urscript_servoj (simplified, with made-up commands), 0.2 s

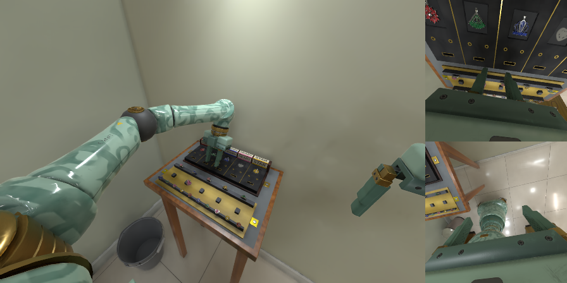R joints 126 39 -89 113 -106 121 -145, 418 -145 214, 0 0 -100, 0 -100 0, 110. L joints 102 36 -97 66 147 -128 70, 552 290 38, -33 4 -94, -11 -99 -1, 37. Torso joints 264. Base. Head 32 34. Camera 172 48 436, 70 45 -55, 54 -84 0
right: servoj([2.2019, 0.6757, -1.5532, 1.9693, -1.8543, 2.1066, -2.5366])
right: rq_move(0)
left: servoj([1.7769, 0.6263, -1.6941, 1.1592, 2.5573, -2.2302, 1.2269])
left: rq_move(169)
set_torso([0.264])
set_base([0.000, 0.000, 0.0000])
set_head([0.5654, 0.5853])

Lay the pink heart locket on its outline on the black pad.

left: servoj([1.7812, 0.6336, -1.7087, 1.2122, 2.5848, -2.3017, 1.1607])
set_base([0.000, 0.000, 0.0001])
